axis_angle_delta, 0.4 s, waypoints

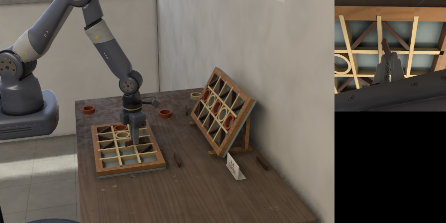R 443 -156 61, 0 1 -100, 30 -95 0, 7. Base. Camera 283 -1470 755, 19 89 -41, 98 -22 -2

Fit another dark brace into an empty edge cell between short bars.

position: -4.0 -0.5 -0.1; rotation: -0.02 0.01 -1.00 29.1; gripper: 0.0
base: 0.0 0.0 0.0
